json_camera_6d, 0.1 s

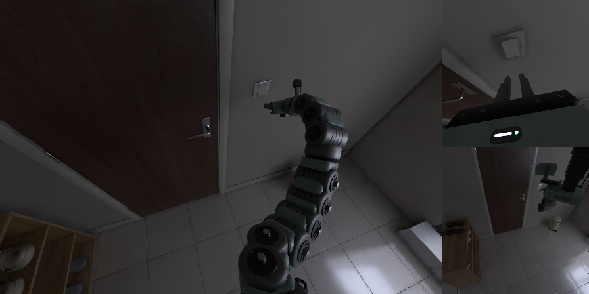R 230 -197 778, -25 -25 94, 95 -25 19, 23. Base. Head -65 53. Camera 1674, 0 -61 -80
{"arm": {"position": [0.230, -0.197, 0.778], "rotation": [-0.187, -0.935, -0.301, 0.950, -0.250, 0.187], "gripper": 0.023}, "base": [0.000, 0.000, 0.000], "head": [-1.129, 0.919]}

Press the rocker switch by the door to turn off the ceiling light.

{"arm": {"position": [0.242, -0.152, 0.777], "rotation": [-0.207, -0.958, -0.198, 0.950, -0.245, 0.193], "gripper": 0.063}, "base": [0.000, 0.000, 0.000], "head": [-1.128, 0.922]}
